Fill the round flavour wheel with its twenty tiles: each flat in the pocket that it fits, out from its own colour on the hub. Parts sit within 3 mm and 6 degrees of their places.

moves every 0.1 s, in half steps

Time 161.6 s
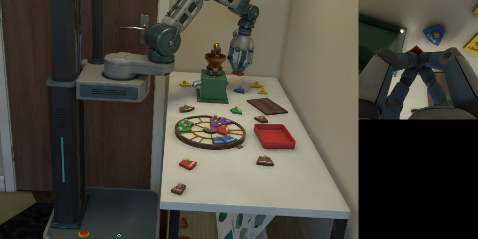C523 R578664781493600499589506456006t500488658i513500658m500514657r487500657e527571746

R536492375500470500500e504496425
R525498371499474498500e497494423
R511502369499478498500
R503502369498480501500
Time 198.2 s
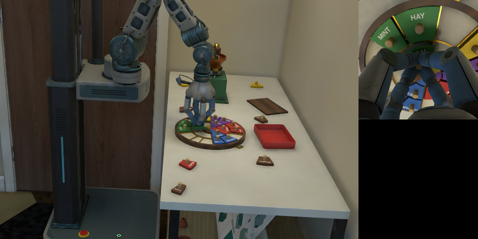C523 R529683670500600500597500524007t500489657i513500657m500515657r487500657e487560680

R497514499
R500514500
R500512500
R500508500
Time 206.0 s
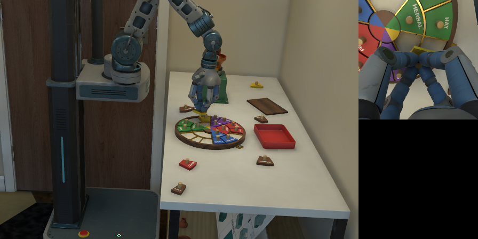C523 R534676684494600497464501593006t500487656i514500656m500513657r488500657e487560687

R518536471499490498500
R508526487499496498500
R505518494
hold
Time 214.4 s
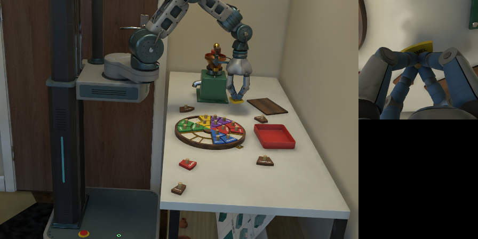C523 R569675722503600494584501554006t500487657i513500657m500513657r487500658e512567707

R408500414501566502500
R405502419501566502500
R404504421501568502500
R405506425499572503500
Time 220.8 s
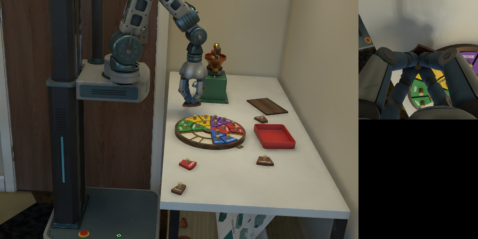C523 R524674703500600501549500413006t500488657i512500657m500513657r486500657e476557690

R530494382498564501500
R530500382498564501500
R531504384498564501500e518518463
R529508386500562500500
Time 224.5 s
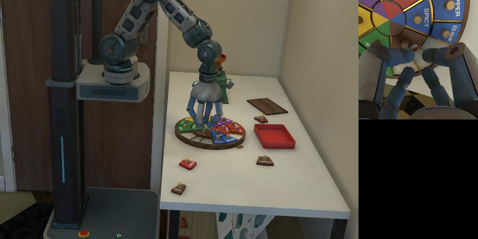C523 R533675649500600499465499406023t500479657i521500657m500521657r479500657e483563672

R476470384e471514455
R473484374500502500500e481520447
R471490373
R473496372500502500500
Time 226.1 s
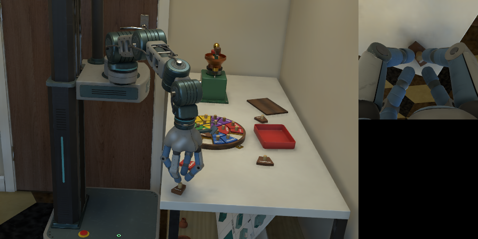C523 R514682565500600501462501408023t500479657i521500657m500521657r479500657e483601628

R501516496498502501500
R502508499
hold
hold
hold
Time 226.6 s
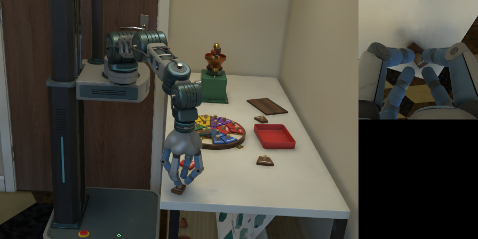C523 R514684564500600500461500408023t500479657i521500657m500521657r479500657e483603628

R500512500t500504500i495500500m500495500r505500500
R500524500
R500526500t500504500i495500500m500495500r505500500
R500516500t500504500i495500500m500495500r505500500
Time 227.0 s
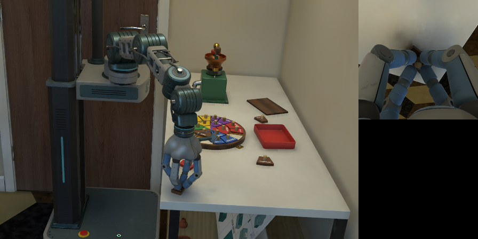C523 R514688564500600500461500408015t500483657i517500657m500517657r483500657e484604627

R500508500t500504500i495500500m500495500r505500500
Rt500504500i495500500m500495500r505500500
Rt500500499i499500499m500499499r501500499
R501500502t500504497i492500495m500493495r508500495
R499488504t500509495i485500491m500486492r515500491
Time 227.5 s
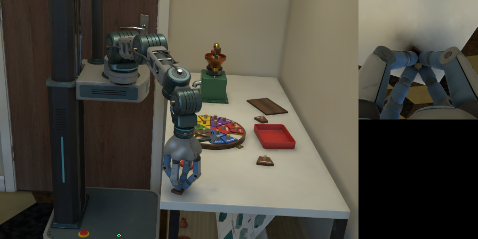C523 R514688564500600500461500408010t500485657i514500658m500514658r486500658e484605627

R500472508t500511494i482500489m500482490r518500489
R504452526m500483491r517500490e489452518
R510444551i483500490e485430532
R514448577500502500500t500510495e483414547
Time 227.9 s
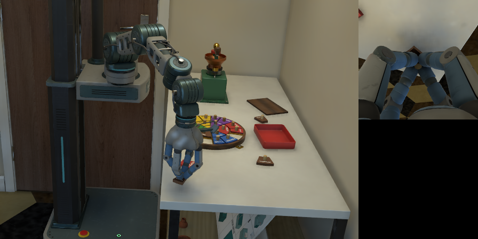C523 R515680570500600500461500408007t500487656i513500657m500512657r487500657e482595631

R517462600e484414557
R520476611
R520484617503502501500
R522490623503504501500
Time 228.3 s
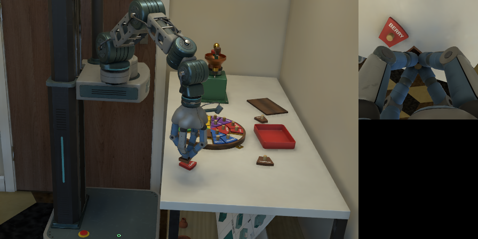C523 R518675589500600499460499408007t500487656i513500657m500512657r487500657e479578644

R521496628
R522498629502502499500
R522502629502502499500e492464561
R522506629502504499500
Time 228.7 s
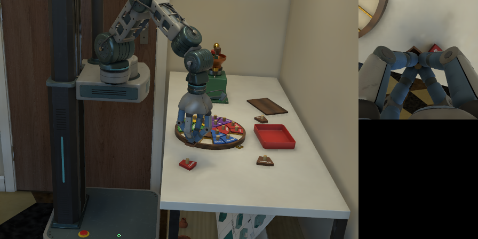C523 R524674618500600499458500409007t500487656i513500657m500512657r487500657e478568658

R520510626
R521516615503502501500
R518522599
R511528568
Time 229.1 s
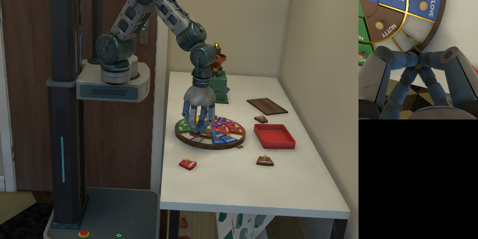C523 R528677642500600500456500410007t500487656i513500657m500512657r487500657e480564668

R506528538
R503524518
R502516508
R501508502500502500500
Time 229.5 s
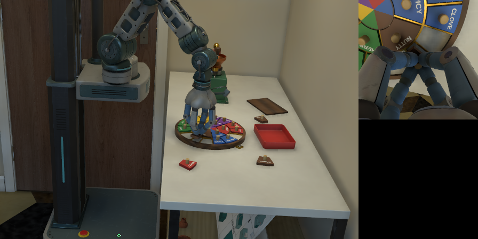C523 R529682648500600500456500410007t500487656i513500657m500512657r487500657e484565669

hold
hold
hold
R499506498500496500500
R499510498498492501500
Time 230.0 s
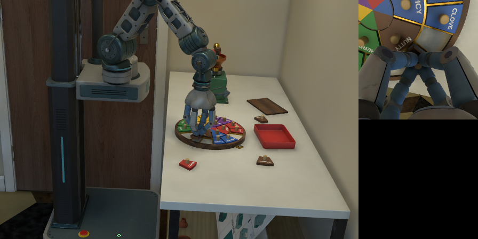C523 R529683648500600500456500410007t500487656i513500657m500512657r487500657e484565669

R499514498
R500514500
R500512500
R500508500
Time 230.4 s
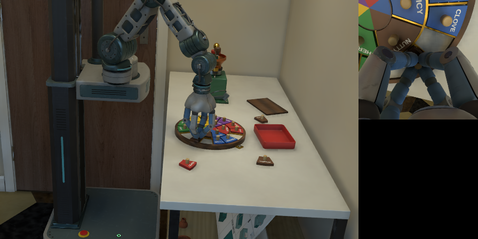C523 R529685647499600499459499409007t500487656i513500657m500512657r487500657e486566668

R500504500
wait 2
Rt500505498i491500496m500491496r509500496
R500500500t500499500i501500500m500501500r501500500
Rt500498500i502500500m500502500r498500500
Rt500496500i504500500m500504500r496500500
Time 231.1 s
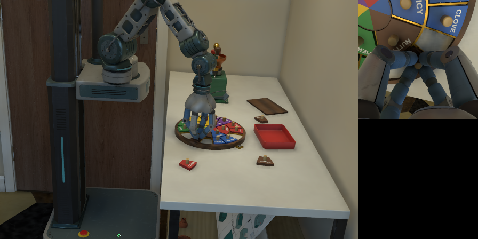C523 R529686647500600499459499409011t500485657i515500657m500514657r486500657e486566668

R500500500t500496500i504500500m500504500r495500500
R500494500i503500500
R499480498t500499500m500503500r498500500
R498464494500502500500t500499500i502500500m500503500r498500500
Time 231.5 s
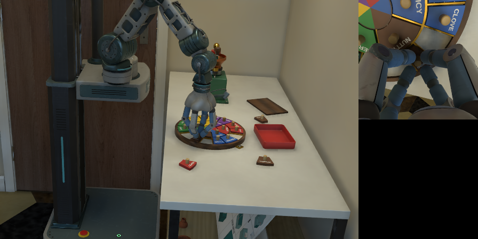C523 R529683647500600499459499409018t500481657i518500657m500518657r482500657e485566669

R494448475500508500500i502500500m500503500r498500500
R490440449500516500500t500498500i502500500e462490493
R483452413500528500500t500499500e469502474
R477472388500536500500t500499501r499500500e482516455
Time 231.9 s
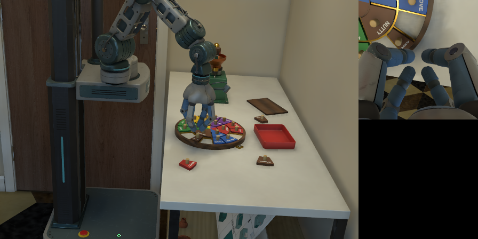C523 R526672634500600499446499416022t500480657i520500657m500520657r480500657e478564667

R473494374500540500500e497524442
R473508372500540500500
R477526386500536500500
R481540407499530498500
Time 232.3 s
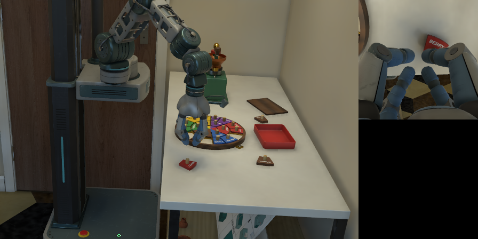C523 R521675609500600501425500434022t500479658i520500657m500521657r479500657e479570654

R488546441499520498500
R495540470498510501500
R501530491498504501500
R502520499
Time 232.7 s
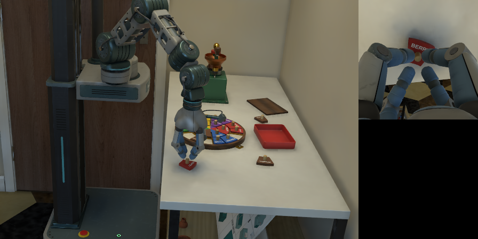C523 R520683603500600500420500439022t500479658i520500657m500521657r479500657e481576648

R498510501
hold
hold
hold
R501514502t500505500i496500500m500496500r504500500
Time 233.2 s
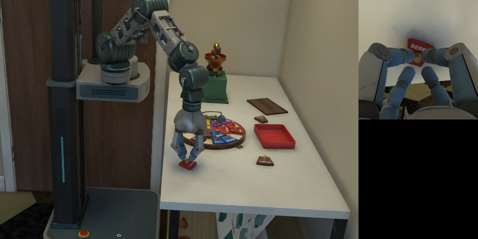C523 R519684603500600500420500439022t500479658i520500657m500521657r479500657e481576647

R501526502
R499526503t500505500i496500500m500496500r504500500
R499518503t500505500i496500500m500496500r504500500
Rt500505500i496500500m500496500r504500500
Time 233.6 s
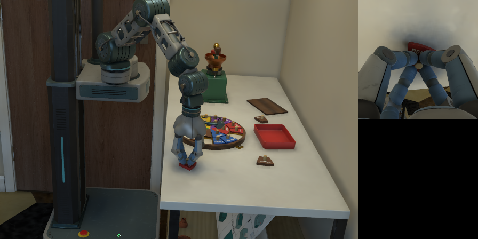C523 R519688604500600500420500439012t500485658i516500657m500516657r484500657e483578646

Rt500505500i496500500m500496500r504500500
R500502500t500499500i501500500m500501500r504500500
R500502500t500502499i498500499m500498499r501500499
R500490500t500506497i491500496m500491496r507500496
R506474505t500511494i484500492m500484492r513500492
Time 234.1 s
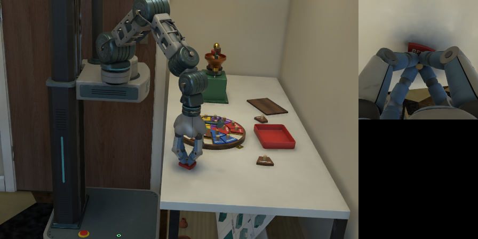C523 R519687604500600500420500439008t500488658i514500657m500515658r487500657e482578646

R517454520t500513493i481500490m500481489r517500490
R532442540500498500500i483500490
R552446565e508472546
R569460585500498500500m500482490
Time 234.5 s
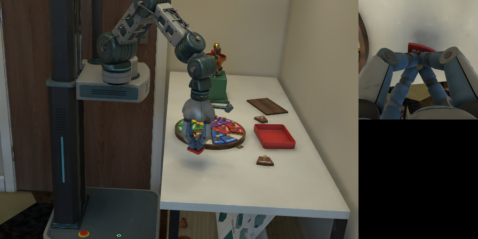C523 R528677614500600500421500439006t500489657i513500657m500514657r487500656e483572653

R577476598
R580486601500496500500
R580494601
R582498600
